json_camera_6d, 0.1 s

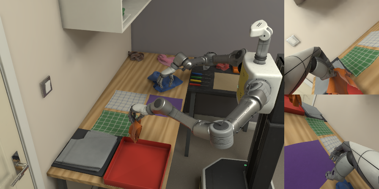R 173 -64 2122, -1 85 52, -98 10 -17, 43, tips 14 21 134, 25 80 135, 6 80 135, -12 81 132. L -43 142 1640, -30 71 63, 84 51 -18, 0, tips 17 -39 136, 18 -54 135, 7 -52 134, -11 -51 131. Base. Camera 1195, 0 -85 -53
{"right": {"position": [0.173, -0.064, 2.122], "rotation": [0.195, 0.516, -0.834, -0.981, 0.098, -0.168], "gripper": 0.043, "thumb": [0.014, 0.021, 0.134], "index": [0.025, 0.080, 0.135], "middle": [0.006, 0.080, 0.135], "ring": [-0.012, 0.081, 0.132]}, "left": {"position": [-0.043, 0.142, 1.640], "rotation": [0.451, -0.476, 0.755, 0.839, 0.514, -0.178], "gripper": 0.000, "thumb": [0.017, -0.039, 0.136], "index": [0.018, -0.054, 0.135], "middle": [0.007, -0.052, 0.134], "ring": [-0.011, -0.051, 0.131]}, "base": [0.000, 0.000, 0.000]}

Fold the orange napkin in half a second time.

{"right": {"position": [0.173, -0.064, 2.122], "rotation": [0.195, 0.515, -0.835, -0.981, 0.098, -0.168], "gripper": 0.043, "thumb": [0.014, 0.021, 0.134], "index": [0.025, 0.080, 0.135], "middle": [0.006, 0.080, 0.135], "ring": [-0.012, 0.081, 0.132]}, "left": {"position": [-0.059, 0.164, 1.635], "rotation": [0.347, -0.494, 0.797, 0.876, 0.474, -0.087], "gripper": 0.000, "thumb": [0.019, -0.067, 0.125], "index": [0.021, -0.039, 0.129], "middle": [0.006, -0.048, 0.133], "ring": [-0.011, -0.052, 0.131]}, "base": [0.000, 0.000, 0.000]}
